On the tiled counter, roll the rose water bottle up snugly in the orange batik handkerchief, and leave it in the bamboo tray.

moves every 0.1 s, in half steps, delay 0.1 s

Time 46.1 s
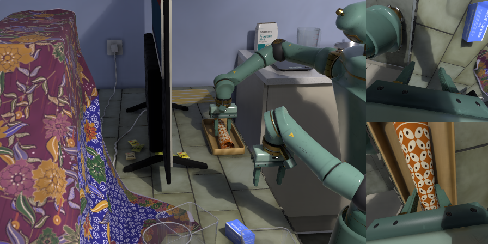C521 R543690712500600500400500492041e604604736 L560666558497597526401500488060e608640496

hold
R502498499
R502494499
R503468501
R501436502500500500528
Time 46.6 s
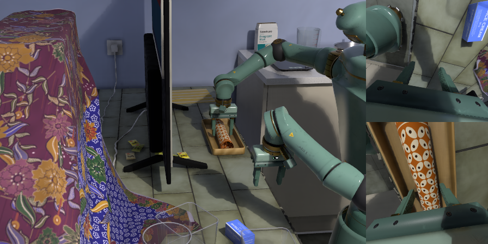C521 R543690712500600500400500492062e604604736 L560666558497597526401500488060e608640496

R500410500
R500400500
R502408499
R502426499
R500458500
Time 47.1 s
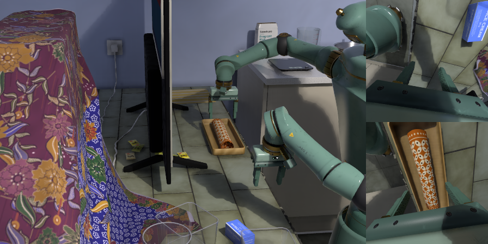C521 R543669712500600500400500492090e609598738 L560666558497597526401500488060e608640496

R501484502
hold
hold
hold
hold
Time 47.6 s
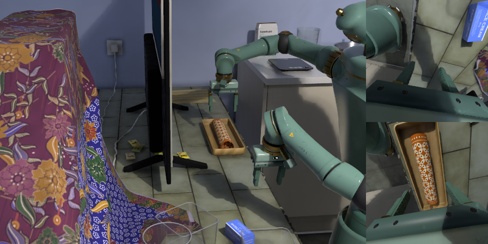C521 R543664712500600500400500492090e609596738 L560666558497597526401500488060e608640496

hold
hold
hold
hold
hold
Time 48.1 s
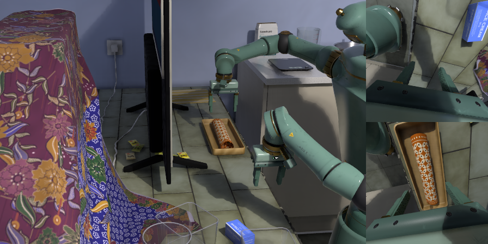C521 R543664712500600500400500492090e609596738 L560666558497597526401500488060e608640496

done
